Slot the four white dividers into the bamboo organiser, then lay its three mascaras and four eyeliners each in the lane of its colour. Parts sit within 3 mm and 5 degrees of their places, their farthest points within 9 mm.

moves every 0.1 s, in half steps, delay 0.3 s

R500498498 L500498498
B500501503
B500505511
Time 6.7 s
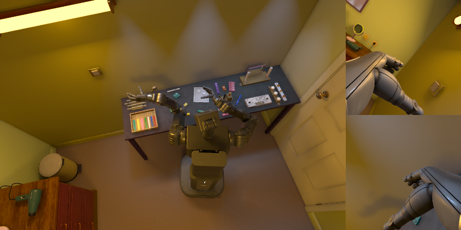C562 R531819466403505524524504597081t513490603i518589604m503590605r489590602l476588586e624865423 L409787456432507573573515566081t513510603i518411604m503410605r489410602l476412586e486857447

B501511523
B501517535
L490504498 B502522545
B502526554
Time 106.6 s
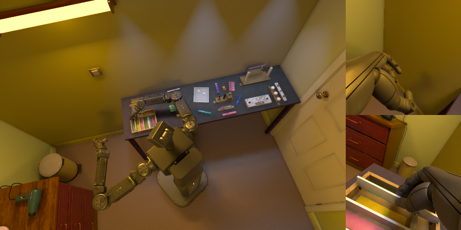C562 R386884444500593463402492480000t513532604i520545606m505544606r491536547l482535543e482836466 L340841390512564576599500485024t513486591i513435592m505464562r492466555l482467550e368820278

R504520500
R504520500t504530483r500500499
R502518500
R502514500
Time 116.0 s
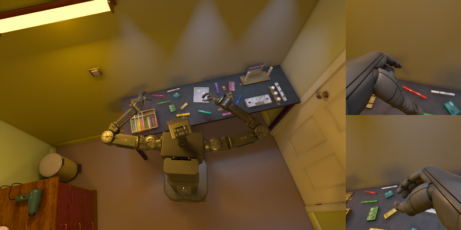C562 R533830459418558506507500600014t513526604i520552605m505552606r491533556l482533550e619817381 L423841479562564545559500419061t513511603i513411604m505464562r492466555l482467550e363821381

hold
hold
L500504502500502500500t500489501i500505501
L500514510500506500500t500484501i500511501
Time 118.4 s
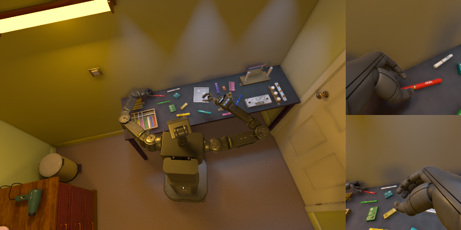C562 R533830459419558506507500600014t513526604i520552605m505552606r491533556l482533550e619817380 L423886513571570493490500401013t513479604i513442605m506464562r492466556l482467550e383839421

L498502506
L498508510
L498520508
L498528502
L500534500
L500532498
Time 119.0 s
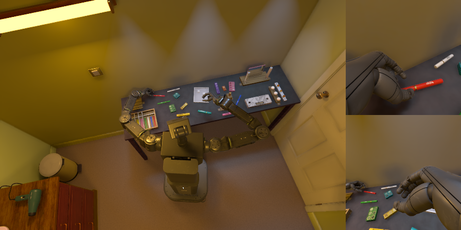C562 R533830459419558506507500600014t513526604i520552605m505552606r491533556l482533550e619817380 L423887514571570493490500401013t513479604i513442605m506464562r492466556l482467550e385840422

L500522498
L500514498
hold
hold
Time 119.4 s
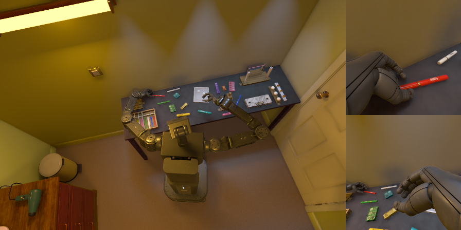C562 R533830459419558506507500600014t513526604i520552605m505552606r491533556l482533550e619817380 L422892514571570493490500401013t513479604i513442605m506464562r492466556l482467550e386842423

hold
Lt500499500
Lt500496500i500503500
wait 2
Lt500497500i500503500
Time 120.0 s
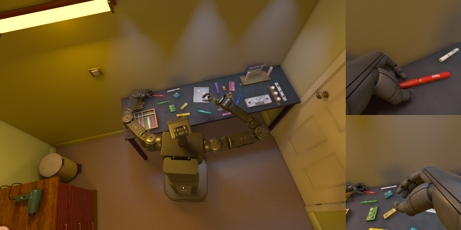C562 R533830459419558506507500600014t513526604i520552605m505552606r491533556l482533550e619817380 L422894514571570493490500401013t513479604i513442605m506464562r492466556l482467550e387843423

Li500503500
Lt500498500i500503500
Lt500497500i500503500
Li500503500
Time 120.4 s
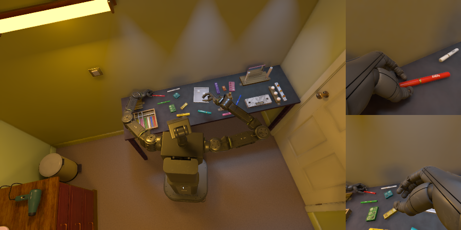C562 R533830459419558506507500600014t513526604i520552605m505552606r491533556l482533550e619817380 L422894514571570493490500401007t513474604i513446605m506464562r492466556l482467550e387843423

Lt499497500i500503500
Lt499497500i500504500
Lt500498499i500502499r500500499
Lt501494498i501506498m500500498r500500498l501500498
Lt501492497i501507497m500500497r500500497
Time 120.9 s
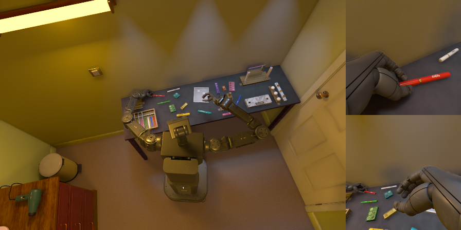C562 R533830459419558506507500600014t513526604i520552605m505552606r491533556l482533550e619817380 L422894514571570493490500401002t513472604i513449605m506464562r492466556l482467550e387843423

Li501508498
L502494498m500500497r500500498l501500498
L502486498m500500497r500500498
L500468496r500500498l500500498
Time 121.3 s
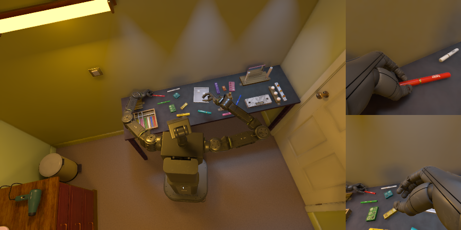C562 R533830459419558506507500600014t513526604i520552605m505552606r491533556l482533550e619817380 L422894514571570493490500401001t513471604i513450605m506464560r492466554l482467549e387843423

L500448492t500493498m500500497r500500498l500500498
L504432472t500497500r500500498
L509420452m500500497r500500498l500500498
L513416436t499505502i499496502m500500505r500500503l500500503
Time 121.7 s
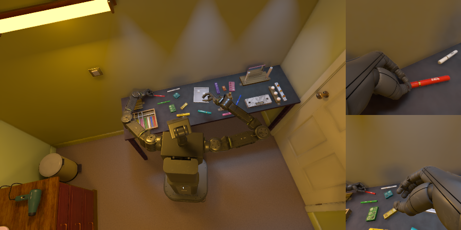C562 R533830459419558506507500600014t513526604i520552605m505552606r491533556l482533550e619817380 L422891514571570493490500401000t514466602i514456604m506464557r492466552l483467547e386842423

L511434446t500500502i500500502m500500507r500500505l500500505e457456457
L507462466t499499501
Lt500496501i501505500
Lt500497499
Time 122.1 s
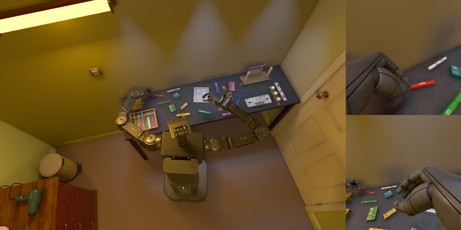C562 R533830459418558506507500600014t513526604i520552605m505552606r491533556l482533550e619817380 L424879507571570493490500400000t513467604i514454605m506464557r492467552l482467546e379836416

Lt500493498i501509497m500500499r500499499l500500499
Lt501491497i502510497m500500497r500500498l500500498
Lt501493498i501506498r500500497
Lt501494499i501503499m500500497r500500498
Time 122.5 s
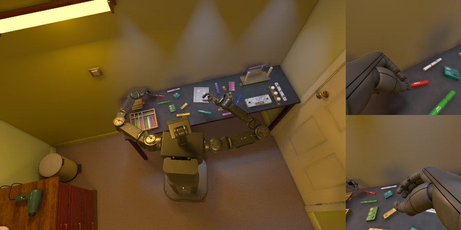C562 R533830459419558506507500600014t513526604i520552605m505552606r491533556l482533550e619817380 L424876505571570493490500401000t513466605i514457606m506463562r492467555l482467550e375832413

L500492498t500497499i499501500m500500499
L500484498t500505500i499494501m500500501r500500501
L500474498t500512500i498486501m500500503r500500502l500500502
L500470498t500513500i498485500m500500503
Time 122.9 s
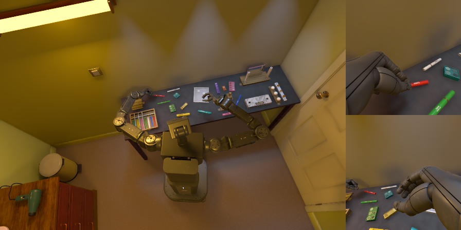C562 R533830459419558506507500600014t513526604i520552605m505552606r491533556l482533550e619817380 L424876505571570493490500401000t512465605i515456606m506463559r492466552l482467548e375832413

L502468498r500500502
L502468498i499495498
L500474498i500498499
hold
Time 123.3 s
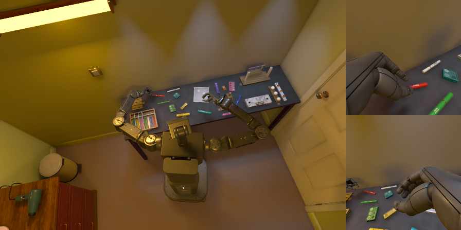C562 R533830459419558506507500600014t513526604i520552605m505552606r491533556l482533550e619817380 L424871505571570493490500401011t512477605i513445607m506463562r492466554l482467550e375830412

hold
L500496498
hold
hold
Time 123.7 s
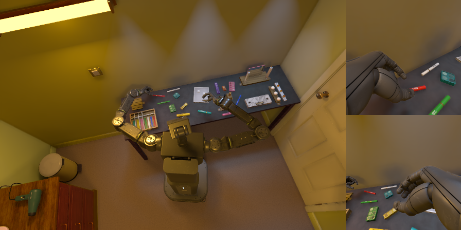C562 R533830459419558506507500600014t513526604i520552605m505552606r491533556l482533550e619817380 L424868505571570493490500401013t512479605i513443606m506463562r492466555l482467550e375829412

L500504500
L500514506
L498536518500502500500
L496558528500504500500
L495578536500506500500
L495584538500506500500
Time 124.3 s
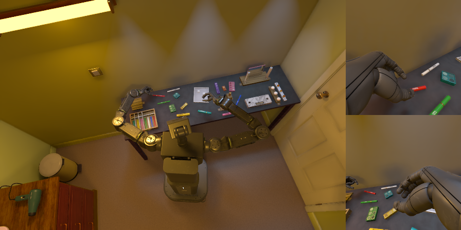C562 R533830459419558506507500600014t513526604i520552605m505552606r491533556l482533550e619817380 L424869505571570493490500401013t512479605i513443606m506463562r492466555l482467550e375830413

L496570528
L498548518500502500500
hold
hold
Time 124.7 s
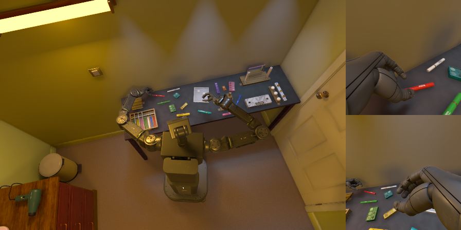C562 R533830459419558506507500600014t513526604i520552605m505552606r491533556l482533550e619817380 L423882511571569490486500401013t512479605i513443606m506463562r492466555l482467550e383838421

hold
hold
L500502504
L500506510502502500500
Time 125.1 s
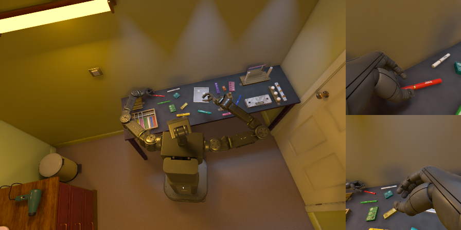C562 R533830459419558506507500600014t513526604i520552605m505552606r491533556l482533550e619817380 L423886513571569489486500401013t512479605i513443606m506463562r492466555l482467550e385840422

L500516510
L500526506
L500534500
L500534498
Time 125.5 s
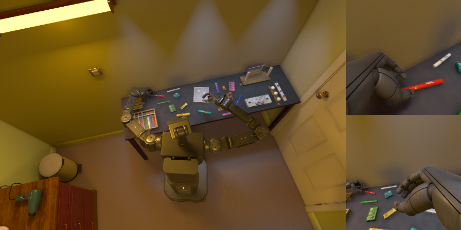C562 R533830459419558506507500600014t513526604i520552605m505552606r491533556l482533550e619817380 L423887514571569489485500401013t512479605i513443606m506463562r492466555l482467550e387841424

L500528498
L500518498
hold
hold
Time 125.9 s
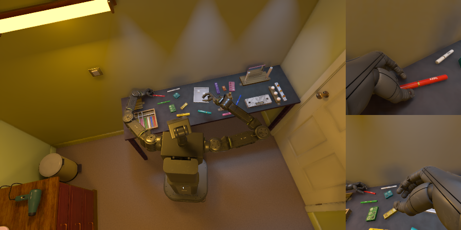C562 R533830459419558506507500600014t513526604i520552605m505552606r491533556l482533550e619817380 L423892515571569489485501401013t512479605i513443606m506463562r492466555l482467550e389843425

hold
Lt500493500i500506500
hold
L500500498i500506500
Lt499493500i501507500
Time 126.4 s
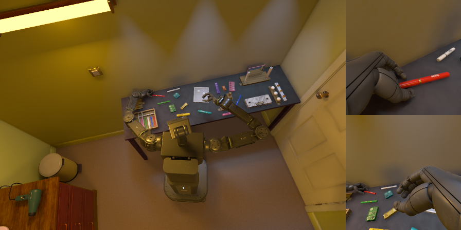C562 R533830459419558506507500600014t513526604i520552605m505552606r491533556l482533550e619817380 L423894515571569489485501401013t513479605i513443606m506463562r492466555l482467550e390845425

Lt499494500i501506500
Lt499494499i501507499
Lt499494498i501506498
Lt500490496i502510496m500500498r500500498l501500498
